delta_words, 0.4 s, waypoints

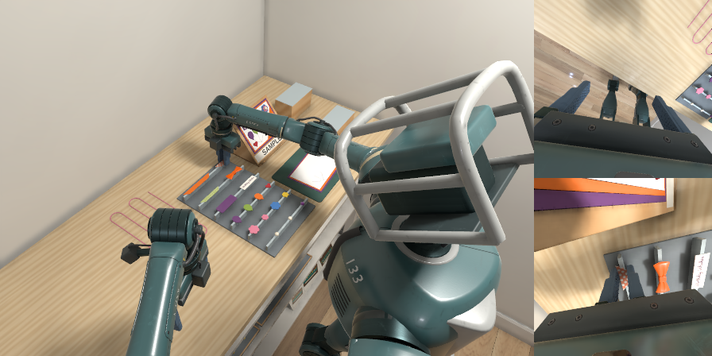R -124 890 957, -1 100 0, 82 1 -57, 16. L -132 691 363, 0 100 0, 29 0 96, 110. Base. Camera 920, 2 71 70, 100 -2 0

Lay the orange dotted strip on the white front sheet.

R up 2 tipaway 0 close 4 L right 0 B500500500
